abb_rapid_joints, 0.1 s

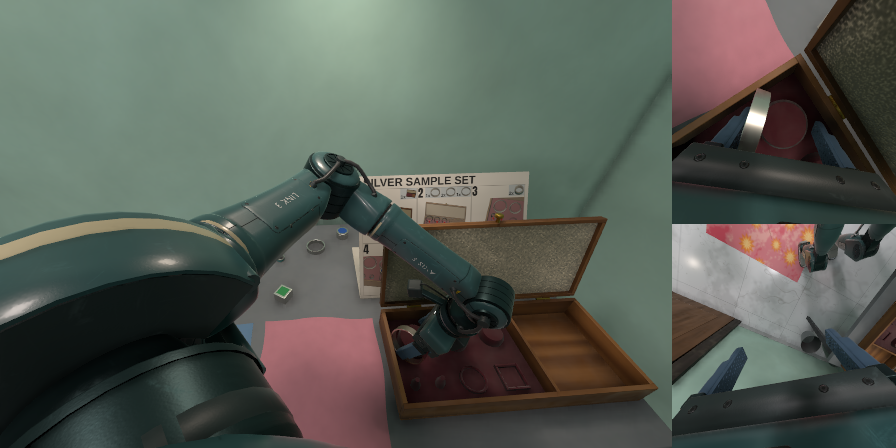R joints 30 109 -6 127 -62 99 -147, 276 -378 345, 0 0 -100, 0 100 0, 110. L joints 82 27 -113 96 -104 89 -11, 420 184 37, -5 41 -91, 99 10 -1, 82. Torso joints 427. Base. Head 47 37. Camera 88 64 569, 54 59 -60, 74 -68 0
T_ROB_R: MoveAbsJ [29.5,108.9,-6.2,126.5,-61.9,98.9,-147.2], vmax, fine, tool0;
T_ROB_R: g_MoveTo 110.0;
T_ROB_L: MoveAbsJ [82.5,26.7,-112.8,95.8,-104.4,88.9,-10.5], vmax, fine, tool0;
T_ROB_L: g_MoveTo 81.8;
Set_torso [426.8];
Set_base [0.0,0.0,0.0];
Set_head [47.5,37.2];

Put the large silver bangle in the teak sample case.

T_ROB_R: MoveAbsJ [29.6,108.9,-6.2,126.6,-61.9,98.9,-147.2], vmax, fine, tool0;
T_ROB_L: MoveAbsJ [82.8,27.0,-112.7,96.5,-104.5,89.0,-10.1], vmax, fine, tool0;
T_ROB_L: g_MoveTo 81.9;
Set_base [-0.2,0.0,0.0];
Set_head [47.3,37.2];
